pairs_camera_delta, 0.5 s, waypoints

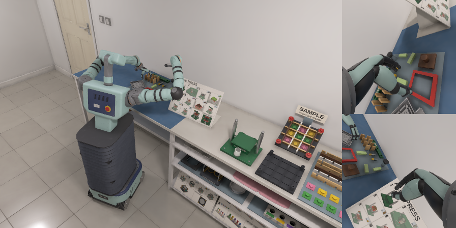R 46 -310 1935, -3 80 60, 27 -57 77, 1, tips 13 29 105, 14 49 105, 5 36 62. L -225 -329 2182, -3 80 60, -96 13 -23, 58, tips 12 -4 105, 18 -74 105, 3 -75 105. Base. Camera 1240, 3 -79 -61

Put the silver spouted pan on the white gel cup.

R: position x=-2 y=+0 z=-2 rotation rx=+0.1 ry=+0.1 rz=-0.1 grip=+1 thumb thumb_x=+0 thumb_y=+0 thumb_z=+0 index index_x=+0 index_y=-1 index_z=+0 middle middle_x=+0 middle_y=+0 middle_z=+0 | L: position x=-1 y=+0 z=-1 rotation rx=+0.1 ry=+0.0 rz=+0.0 grip=+1 thumb thumb_x=+0 thumb_y=+0 thumb_z=+0 index index_x=+0 index_y=+0 index_z=+0 middle middle_x=+0 middle_y=+0 middle_z=+0 | base forward=+25 left=+68 turn_left=+10.0
